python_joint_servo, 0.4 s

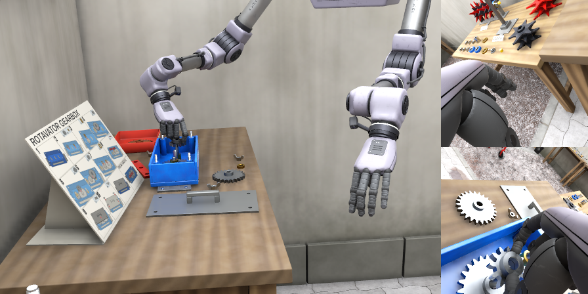R joints 5 37 81 73 -76 -75, 426 -430 922, 0 0 -100, 43 90 1, 13, tips 15 27 109, 22 65 110, 5 45 63, -12 42 56, -28 39 51. L joints 19 -3 71 -4 -53 1, 596 243 917, 0 0 -100, -100 0 0, 96, tips 15 12 123, 26 -105 124, 5 -106 125, -16 -106 122, -40 -102 103. Torso joints 635. Base. Camera 1624 567 1369, -79 -54 -29, -55 83 -5
right.servo_j([0.093, 0.654, 1.407, 1.279, -1.335, -1.317])
right.gripper.move(0.013)
right.move_thumb(0.015, 0.027, 0.109)
right.move_index(0.022, 0.065, 0.110)
right.move_middle(0.005, 0.045, 0.063)
right.move_ring(-0.012, 0.042, 0.056)
right.move_little(-0.028, 0.039, 0.051)
left.servo_j([0.333, -0.059, 1.232, -0.071, -0.918, 0.024])
left.gripper.move(0.096)
left.move_thumb(0.015, 0.012, 0.123)
left.move_index(0.026, -0.105, 0.124)
left.move_middle(0.005, -0.106, 0.125)
left.move_ring(-0.016, -0.106, 0.122)
left.move_little(-0.040, -0.102, 0.103)
torso.move(0.635)
base.move(0.000, 0.000, 0.000)

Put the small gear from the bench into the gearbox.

right.servo_j([0.152, 0.627, 1.321, 1.246, -1.356, -1.364])
right.gripper.move(0.000)
right.move_thumb(0.018, 0.043, 0.102)
right.move_index(0.022, 0.049, 0.102)
right.move_ring(-0.012, 0.043, 0.056)
right.move_little(-0.028, 0.040, 0.051)
left.servo_j([0.335, -0.058, 1.230, -0.070, -0.918, 0.024])
